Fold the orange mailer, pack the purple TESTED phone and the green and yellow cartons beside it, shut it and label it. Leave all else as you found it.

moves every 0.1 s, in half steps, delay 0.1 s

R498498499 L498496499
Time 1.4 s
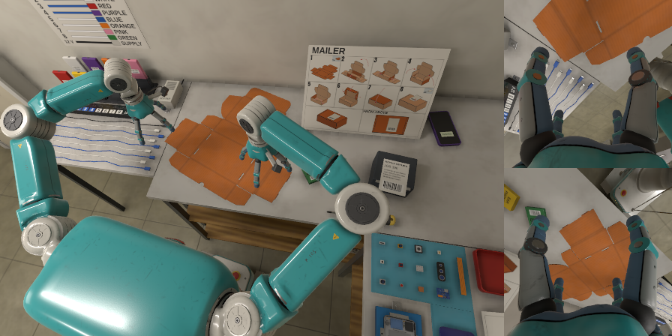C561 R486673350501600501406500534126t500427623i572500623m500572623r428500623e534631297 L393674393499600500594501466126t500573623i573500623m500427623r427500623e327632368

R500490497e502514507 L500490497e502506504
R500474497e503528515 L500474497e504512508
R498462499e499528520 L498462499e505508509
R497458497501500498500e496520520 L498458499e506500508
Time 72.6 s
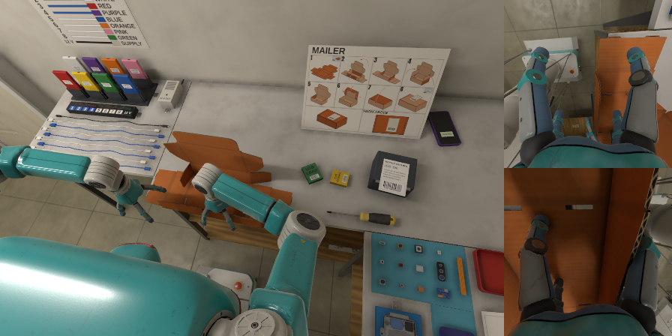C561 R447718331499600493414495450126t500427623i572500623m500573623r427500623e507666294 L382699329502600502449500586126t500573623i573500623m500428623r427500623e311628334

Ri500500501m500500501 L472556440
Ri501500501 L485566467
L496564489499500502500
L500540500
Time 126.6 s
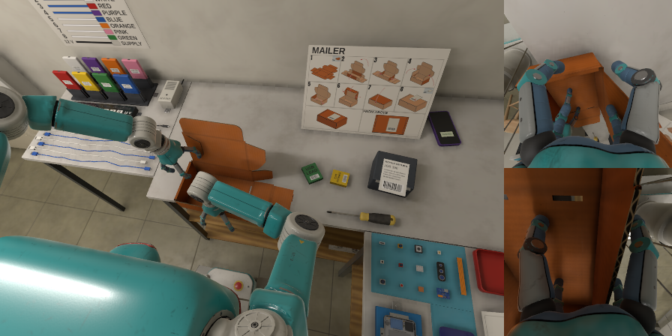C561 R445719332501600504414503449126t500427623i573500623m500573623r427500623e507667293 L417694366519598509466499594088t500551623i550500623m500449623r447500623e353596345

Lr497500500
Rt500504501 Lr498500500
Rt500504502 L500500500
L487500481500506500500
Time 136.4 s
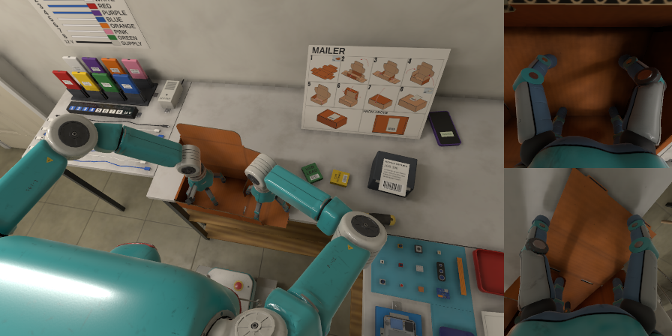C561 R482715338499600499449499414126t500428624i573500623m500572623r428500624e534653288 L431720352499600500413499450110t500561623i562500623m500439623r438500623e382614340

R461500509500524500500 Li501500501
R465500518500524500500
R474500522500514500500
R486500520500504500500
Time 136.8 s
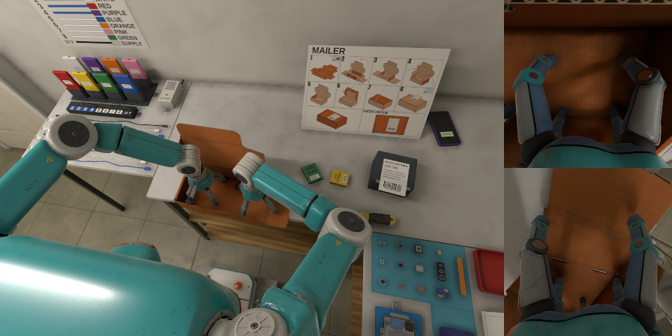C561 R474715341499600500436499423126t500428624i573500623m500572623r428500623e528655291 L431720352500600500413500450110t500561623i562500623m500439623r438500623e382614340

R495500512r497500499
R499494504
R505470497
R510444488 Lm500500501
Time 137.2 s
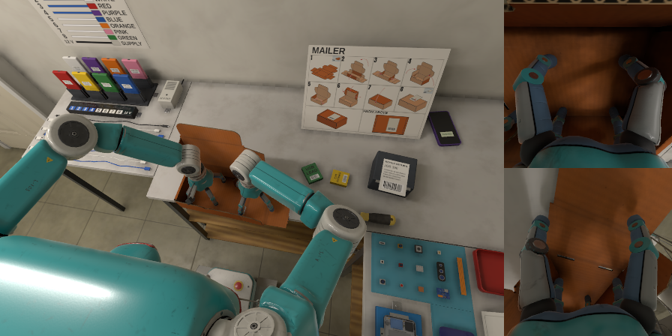C561 R474712341499600500436499423126t500428624i573500623m500572623r426500623e528654292 L431720352500600500413500450110t500561623i562500623m500439623r438500623e382614340

R516430471500504500500
R521428453499512502500
R523448434497524500500
R522470423497532500500r501500500 Lm500499500
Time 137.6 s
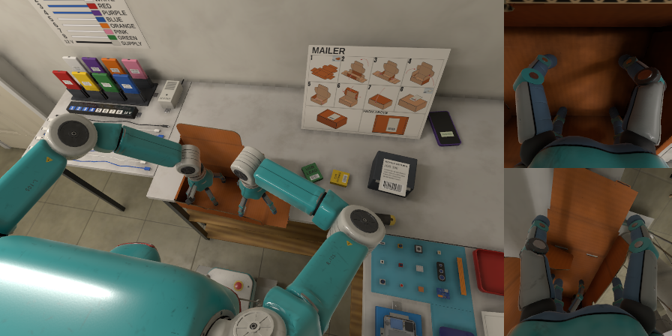C561 R478698331499600500429499430126t500428624i573500623m500572623r426500623e537650288 L431720351500600500413500450110t500561623i562500623m500439623r438500623e381614340

R520484416498536499500
R518492409498534499500
R509500404499522502500
R502512403499512502500
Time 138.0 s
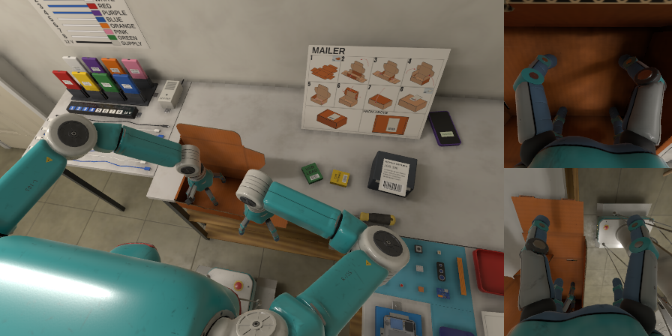C561 R482697311498600501415499448126t500428624i573500623m500572623r427500623e545652275 L431720351500600500413500450110t500561623i562500623m500439623r438500623e381614340

R496534417
R492554434
R495566462
R500566490
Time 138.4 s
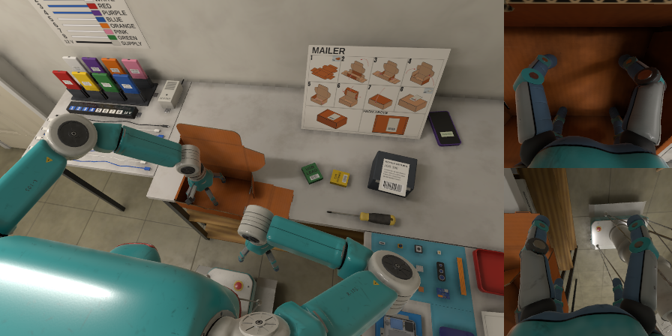C561 R481707297499600501414499450126t500428624i573500623m500572623r427500623e547658265 L431720351500600500413500450110t500561623i562500623m500439623r438500623e381614340

R510544513
R517516532
R516502550
R511502559
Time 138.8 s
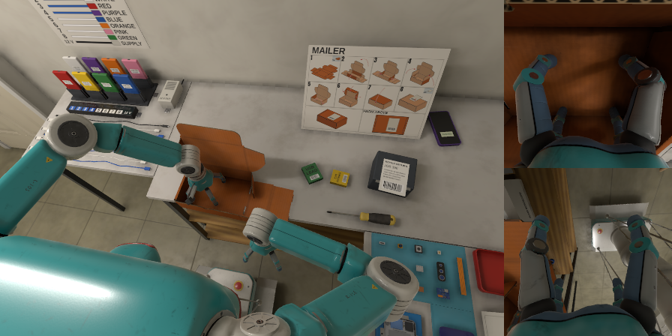C561 R484713302499600500414499449126t500428624i573500623m500572623r427500623e547658265 L431720351500600500413500450110t500561623i562500623m500439623r438500623e381614340

R496500564 Lr499500501
R481500564
R464502556r499500500 Lm500498500
R453504544
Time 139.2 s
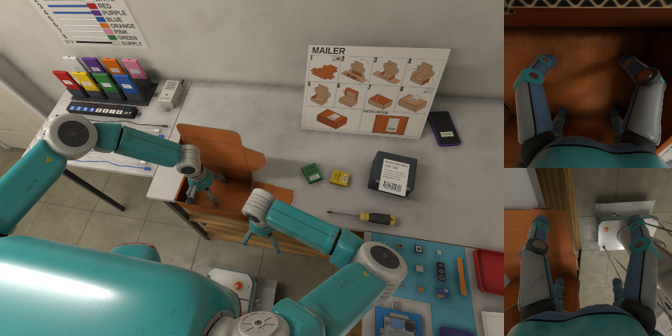C561 R480714315498600500414499449126t500428624i573500623m500572623r429500624e541659275 L431720351500600500413500450110t500561623i562500623m500439623r438500623e381614340

R446502528r498500499
R445500514r497500499
R448500501r496500499
R457500493r496500499
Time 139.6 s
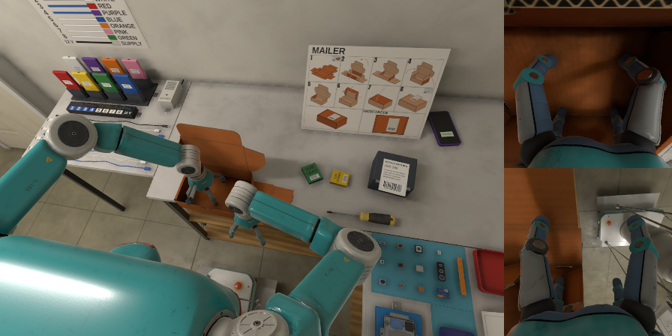C561 R468714318498600500414499450126t500428624i573500623m500572623r428500624e532662282 L431720351500600500413500450110t500561623i562500623m500438623r438500623e382614340

R468500489 Lm500500499
R478502489
R489502494
R500500500
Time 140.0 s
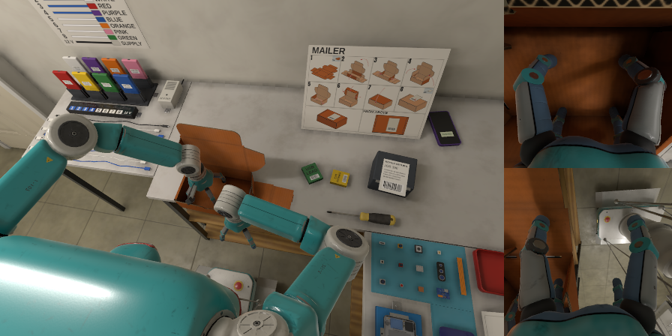C561 R463715316498600500414499450126t500428624i573500623m500572623r426500623e529664283 L431720351500600500413500450110t500561623i562500623m500438623r438500623e382614340

R518498510
R537496518r501500500 Lm500500501
R553496515e531488481
R555498506r502500500
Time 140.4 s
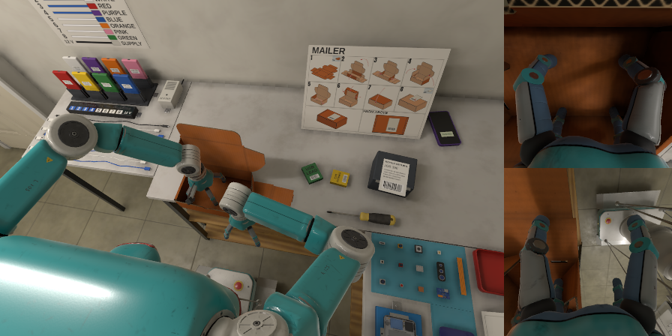C561 R470714318498600500414499450126t500428624i573500623m500572623r426500623e533662281 L431720351499600500413499450111t500561623i562500623m500437623r438500623e382614340

R536498501 Lm500501500
hold
hold
hold
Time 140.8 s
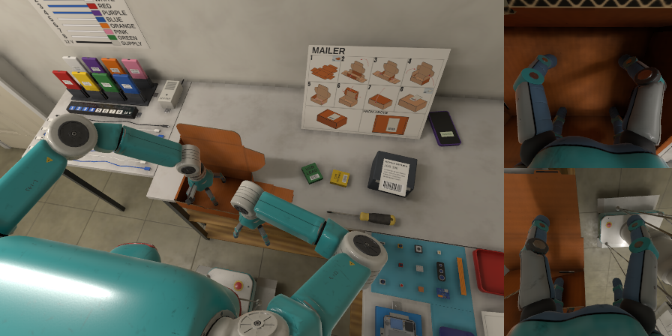C561 R475714318498600500414499450126t500428624i573500623m500572623r428500623e536661279 L431720351500600500413500450110t500561623i562500623m500438623r438500623e382614340

hold
R523498491
R542496477
R532496483
R512498495
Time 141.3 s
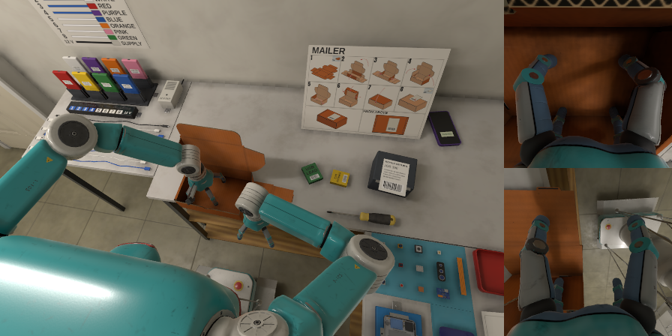C561 R480714315498600500414499449126t500428624i573500623m500572623r428500623e541659274 L431720351499600500413499450110t500561623i562500623m500438623r438500623e381614340

hold
Li502500500
hold
R500500497500502500500
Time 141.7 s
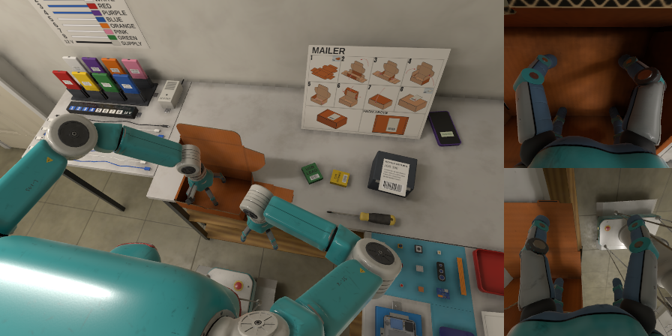C561 R481714315498600500414499449126t500428624i573500623m500572623r428500623e541659274 L431720351499600500413500450110t500561623i562500623m500438623r438500623e382614340

R504506480506506505500
R507512457514510511500
R510516441519514515500
R506520433521518515500
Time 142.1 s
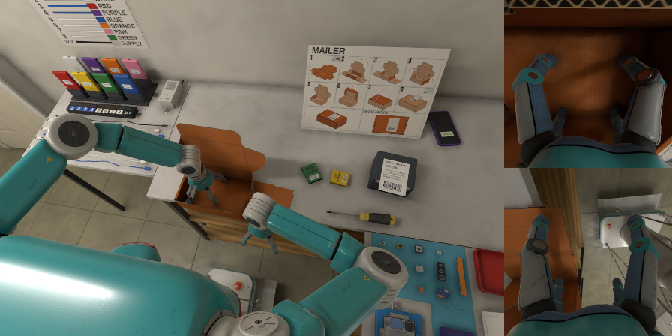C561 R482716309493599508411497454126t500428624i573500623m500572623r428500623e547660262 L431720351499600500413500450110t500561623i562500623m500438623r438500623e382614340

R500522438523520513500 Li502500501
R492524447524522512500
R488530464525522510500
R486536483526522509500 Lm500501501
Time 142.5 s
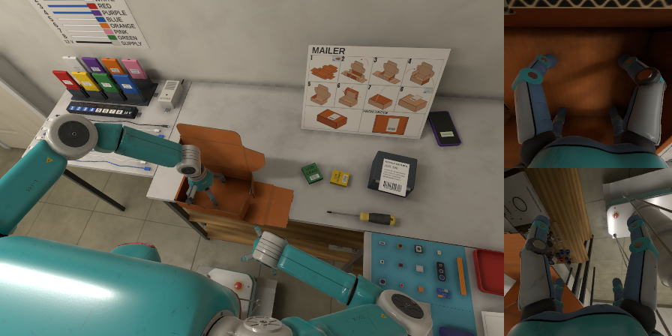C561 R481721296486595527405495468126t500428624i573500623m500572623r428500623e549663241 L431720351499600500413500450110t500561623i562500623m500438623r438500623e382614340

R484544500528520507500
R487548510529518509500
R490544515526514506500 Li502500501
R492536516520512504500
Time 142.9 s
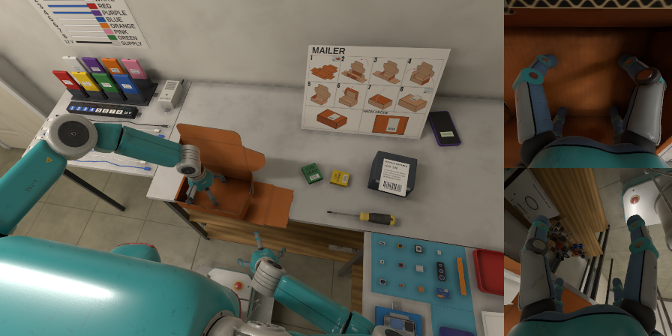C561 R478731297486587548402494481126t500428624i573500623m500572623r428500623e542670228 L431720351500600500413500450110t500561623i562500623m500438623r438500623e382614340

R498524527513506503500
R507512539504502501500 Lm500501500
R511502540
R510496529
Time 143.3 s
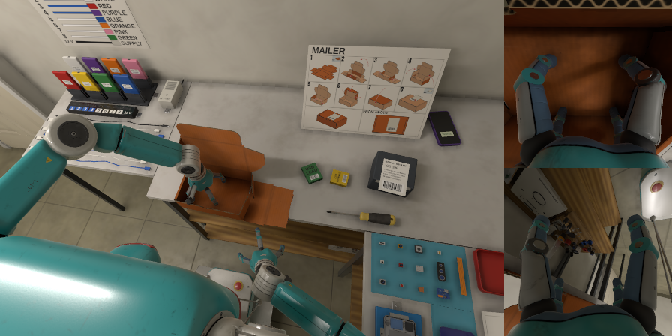C561 R478735303487582555401494484126t500428624i573500623m500572623r428500623e540673230 L431720351500600500413500450110t500561623i562500623m500438623r438500623e381614340

R509486520499494504500
R510480513498490512500
R510474513496488517500
R509470515492488522500r495500498
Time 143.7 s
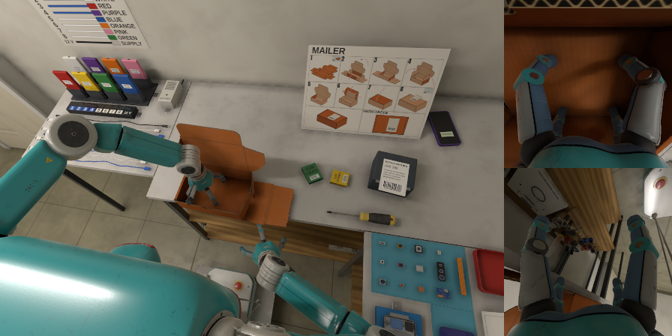C561 R479733306479582553403489479126t500428624i573500623m500572623r432500625e545668234 L431720352500600500414500449110t500561623i562500623m500438623r438500623e382614340

R507462516488488521500r493500497
R505458519485490519500r490500496
R501454524484492516500r487500496
R498450524484492510500r485500495 Lm500501500
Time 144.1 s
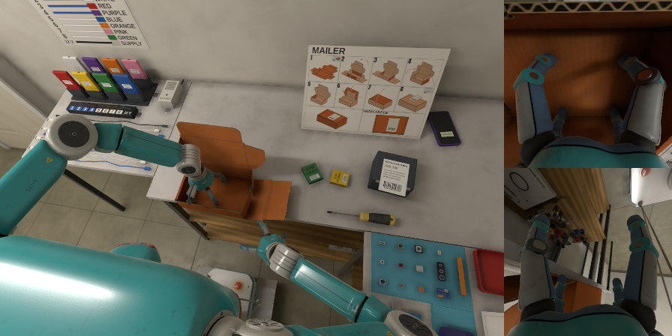C561 R480725308463583543408473473126t500428624i573500623m500572623r436500626e553657243 L431720352500600500414500448110t500561623i564500623m500438623r437500623e382614340

R500442526486484504500r484500494 L492530491i499500501r502500501
R506434528488478498500r485500493 Lt500501501i498500501
R504430527490474500500r489500494e518438554 Li497500501r503500501
R497428526492472504500e513442547
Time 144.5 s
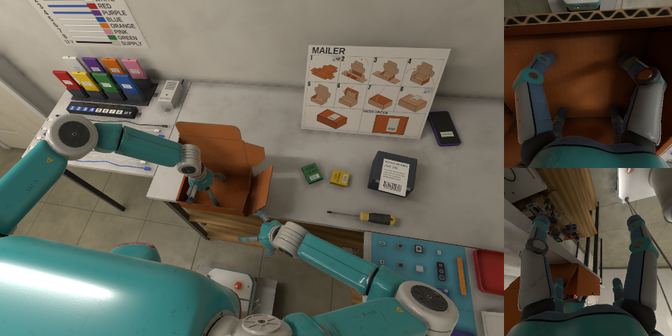C561 R480713313458586530412469464126t500428624i573500623m500572623r424500622e558644255 L431720352500600500414500448111t500561623i565500623m500437623r436500623e382615340

R485436531492472509500r495500497e502460548 Li496500501m500502501r504500501
R472450534493476515500r498500499e493478546 Lt500498501i494500502m500506502r506500502
R478470523495486512500r501500501 Lt500494501i489500502m500512502r511500502
Rr503500502
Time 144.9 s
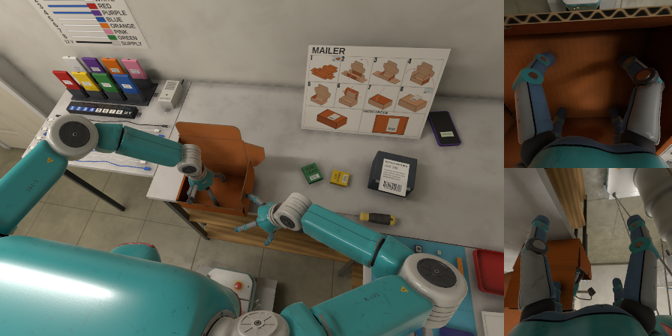C561 R476701319447583517423460451126t500428624i573500623m500572623r420500620e557638264 L431720352499600500414499448111t500561623i565500623m500437623r436500623e382615340

Rr504500502 Lr512500502
Rr505500502
R498498509497498500500t500504499i495500500m500495500r509500502
R493496543495486503500t500512499i488500500m500487500r516500502 Li490500502m500511502r510500502
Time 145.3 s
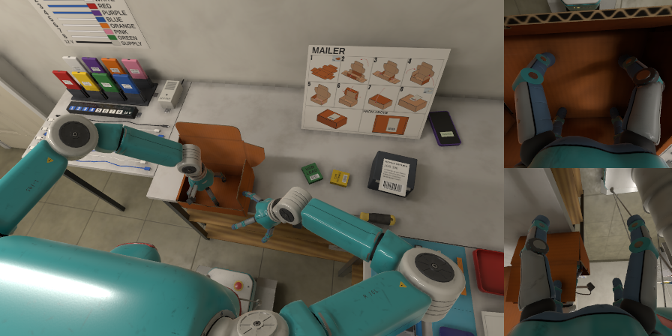C561 R476700319446583516423459450126t500428624i573500623m500572623r424500621e557638265 L431720352499600500414499448110t500561623i564500623m500438623r436500623e382615340

R483494577492478506500i488500500r515500501 Lt500495501m500510502
R471498580492482506500t500510500i489500500m500488500r512500500 Li491500502m500509502
R465506562493492499500t500507500i489500500m500488500r511500500 Lr509500502
R469512550496498483500t500506500i489500500m500488500r510500500 Lt500496501i492500502m500508502r508500502
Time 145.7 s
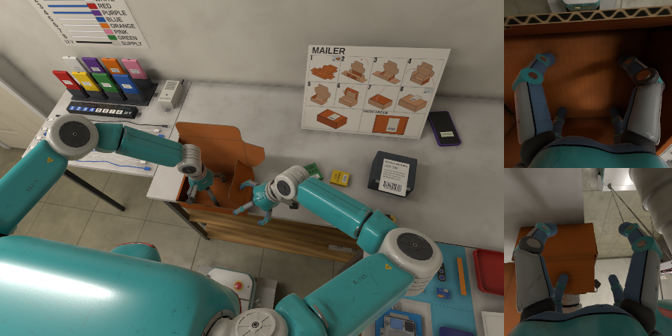C561 R471700332441581505432454444104t500440623i559500623m500558623r444500623e549642279 L431720352499600500414499448110t500561623i564500623m500438623r437500623e382615340

R474512544497498472500i489500500m500495500r505500500
R481512536498498465500t500505500i496500500m500495500r504500500
R483514527501500462500t500507500i496500500m500497500
R483514520499500460500t500499501i496500500m500495500r505500500
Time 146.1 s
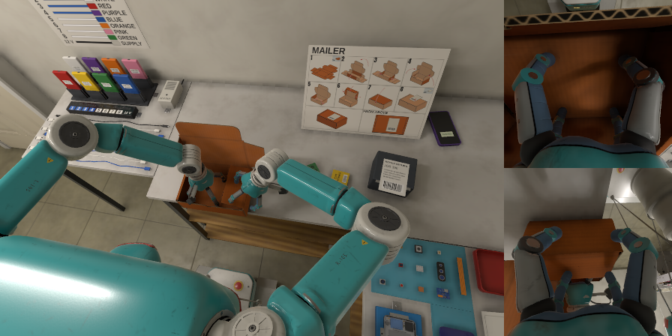C561 R466702340459591503424468443089t500447623i549500623m500549623r453500623e539639292 L431720352499600500414499448110t500561623i564500623m500438623r437500623e382615340

R484514516498500462500t500508500i481500498m500482498r517500498 Lm500507502
R490516512497500466500t500518498i469500493m500470493r528500494
R495518509494500472500t500522497i471500493m500471493r527500494
R501518508495500478500t500498500i512500501m500512502r488500502
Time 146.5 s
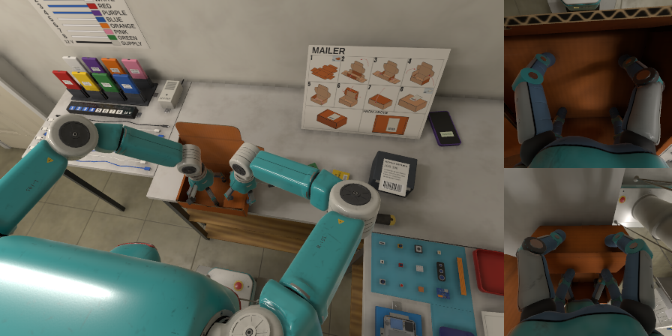C561 R465706343485599502418489444056t500460623i534500622m500529620r468500621e529637302 L431720352499600500414499449110t500561623i564500623m500438623r437500623e382615340

R502522510496500483500i517500502r477500503
R506528508496500489500t500486501i521500501m500527504r471500503 Lm500508502
R513528503498500490500t500495500i510500500m500518500r483500500 Li491500502
R514518499498500493500i501500500m500511500r496500500
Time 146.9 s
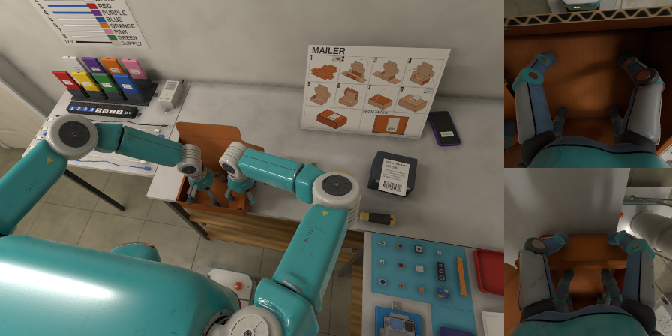C561 R466710345496600499417496444079t500453623i549500623m500546623r450500624e524638304 L431720352499600500414499449110t500561623i564500623m500438623r437500623e382614340

R511506499499500494500i497500500m500507500r504500500
Rm500502500r507500500 Lt500495501
Ri498500500m500495500r508500500
Rm500493500r509500500
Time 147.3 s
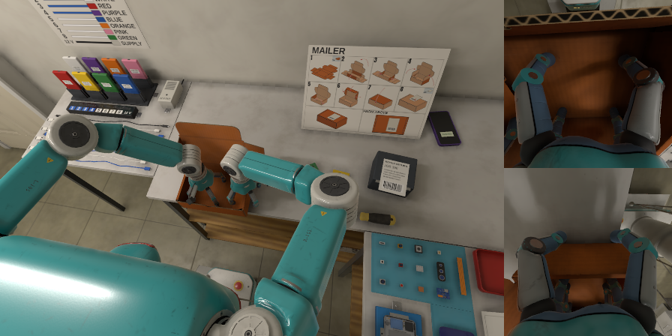C561 R467712344499600499417499444087t500453623i548500623m500554623r447500623e524638304 L431720352499600500414500449110t500561623i564500623m500438623r437500623e382614340

Rr510500500
Rm500495500r510500500
Rm500496500r510500499
hold
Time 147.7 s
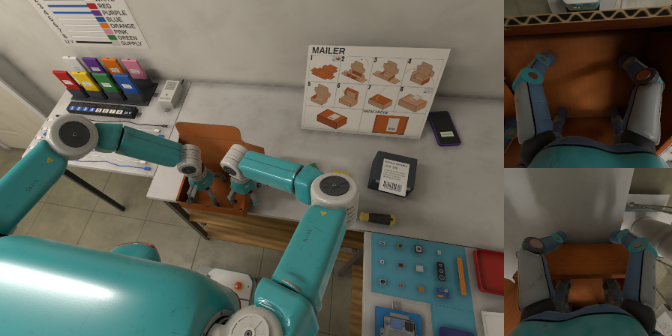C561 R468712344500600499417499444082t500453623i547500623m500548623r451500623e524638304 L431720352499600500414500449110t500561623i564500623m500438623r437500623e382614340

Rm500499500
R503500503503500500500t500505500i495500500m500495500r501500500
R506498505513500497500m500495500r499500501
R506498508519500495500t500505500i495500500m500499500
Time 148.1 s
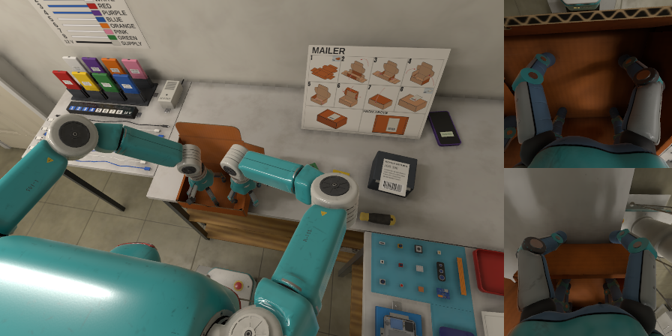C561 R468712345500600501417501444078t500455623i545500623m500546623r454500623e525638304 L431720352499600500414500449110t500561623i564500623m500438623r437500623e382614340

R504498511522500495500t500505500i495500500m500499500e510492498
R504500511525500495500t500503500m500495500r506500500
R504500511528500494500t500505499i492500499m500489499r511500499
R502500510531500494500
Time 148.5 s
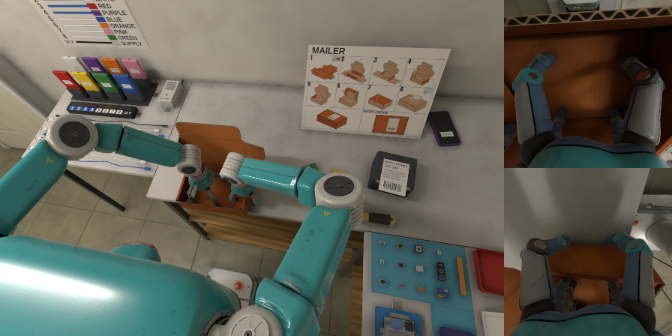C561 R469711347504598519417514445074t500460623i540500623m500548623r455500623e527637303 L431720352499600500414500449110t500561623i564500623m500438623r437500623e382614340

R502498510532500493500
R504498511532500493500
R504500511532500493500t500498501i504500501m500496501r499500501
R502502507532500493500t500498501i504500501m500496501
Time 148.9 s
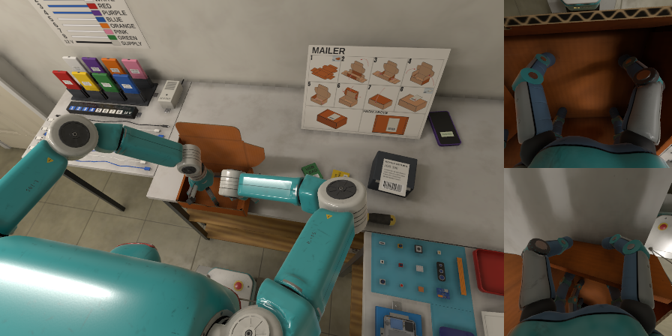C561 R469711349508590542418530451065t500463622i535500622m500541622r463500622e529640301 L431720352499600500414500449110t500561623i564500623m500438623r437500623e382614340

R501500506534500494500m500496501
R500502503535498492500m500495500
R502502501535498492500m500495500
R500500500535500492500m500495500
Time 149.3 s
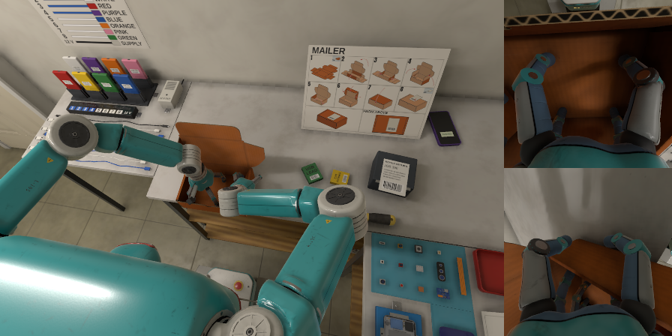C561 R469711351512576564421546460065t500461623i538500623m500540623r461500623e528645298 L431720352499600500414500449110t500561623i564500623m500438623r437500623e382614340

R500500500538500492500
R499500502528500494500
R500504500513500497500
hold
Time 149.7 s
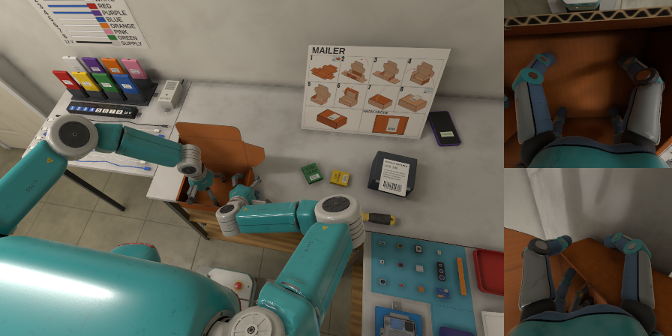C561 R469709351515560578422556471065t500461623i538500623m500539624r461500623e528649296 L431720352499600500414500449110t500561623i564500623m500438623r437500623e382615340

Rm500496499
hold
R500512500m500496499
R500516500
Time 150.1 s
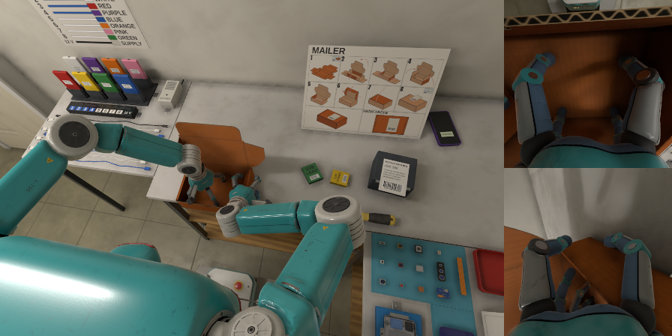C561 R469709351514561578422556471064t500461623i538500623m500539623r461500623e528649296 L431720352499600500414500449110t500561623i564500623m500438623r437500623e382615340

R498518499
R497522497
R496524499
R494524498
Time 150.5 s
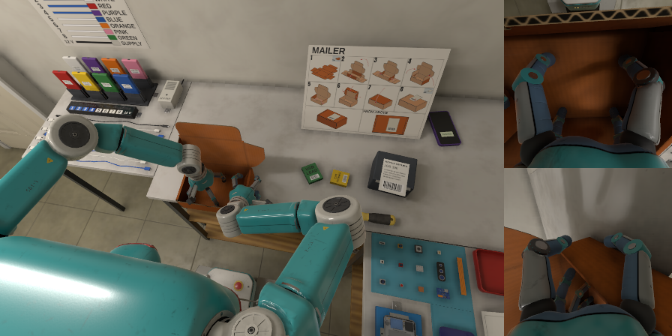C561 R469709351513561578422555470063t500461623i538500623m500538623r461500623e528649296 L431720352499600500414500449110t500561623i564500623m500438623r437500623e382615340

R493524499
R493524499
Rm500499500
Rm500500499
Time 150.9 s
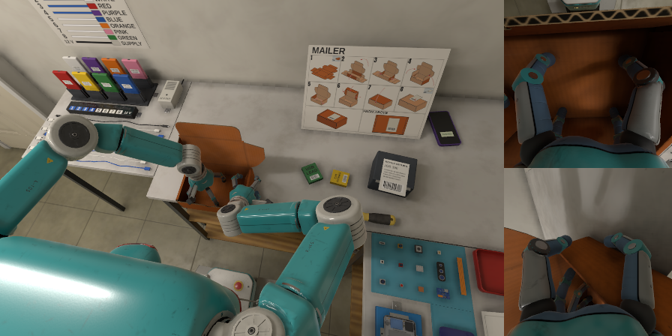C561 R469710351512563577423555468061t500461623i538500623m500536623r461500623e528649296 L431720352499600500414500449110t500561623i564500623m500438623r437500623e382615340

R493522499m500501500
hold
Rm500501500
Rm500501500
Rt500505500i495500500m500495500r506500500
Rm500496501
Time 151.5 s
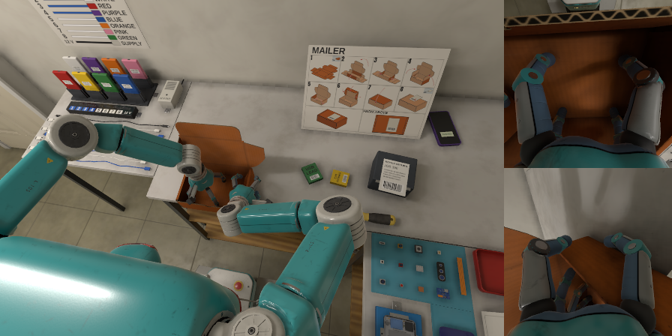C561 R469710351512563577423555468061t500462623i538500623m500537623r462500623e528649296 L431720352499600500414500449110t500561623i564500623m500438623r437500623e382615340

Rt500505500i495500500
Rt500505500i495500500m500495500r506500500
Rt500505500i495500500m500494500r506500500
Rt500505500i495500500r506500500
